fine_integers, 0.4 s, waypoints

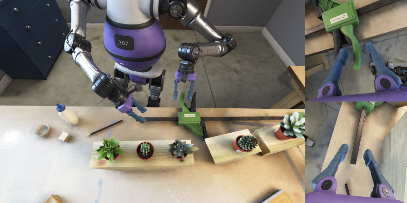R 542 224 950, -2 65 -76, 94 28 21, 45. L 391 382 949, 48 11 -87, 23 -97 0, 51. Camera 830 340 1516, -54 -13 -83, -26 96 2
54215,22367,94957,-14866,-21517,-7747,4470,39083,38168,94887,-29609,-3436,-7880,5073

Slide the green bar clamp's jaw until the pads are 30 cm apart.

54198,24436,92546,-14974,-21363,-7718,3196,40625,38434,92371,-29601,-3463,-8069,5073
